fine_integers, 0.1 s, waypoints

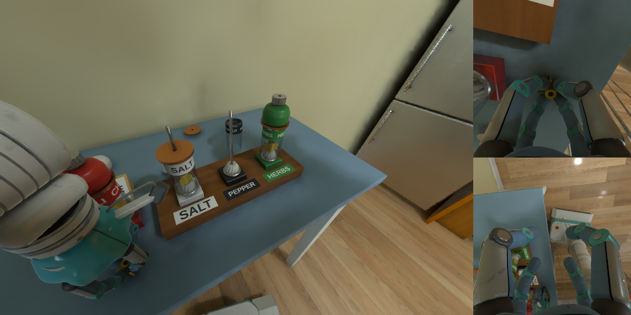R 295 -414 1124, -1 0 -100, -80 59 1, 49, tips 0 -31 123, 32 0 123, 0 32 123, -32 0 123. L 264 132 844, 0 0 -100, -29 -96 0, 11, tips 0 11 124, 13 0 124, 0 -13 124, -11 0 124. Base. Head -13 42. Camera 158 -18 1128, 73 -16 -67, -22 -98 0
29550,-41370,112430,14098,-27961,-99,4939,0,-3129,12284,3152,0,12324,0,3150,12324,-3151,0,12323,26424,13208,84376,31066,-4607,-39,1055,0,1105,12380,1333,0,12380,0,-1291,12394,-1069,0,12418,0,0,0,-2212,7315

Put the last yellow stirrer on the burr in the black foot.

29561,-41403,112433,14099,-27959,-99,4885,0,-3137,12288,3185,0,12331,0,3184,12331,-3185,0,12331,26524,12945,86736,31119,-4478,-8,0,0,-151,11685,-390,0,11333,0,597,11312,594,0,11419,-2,0,-2,-2217,7288
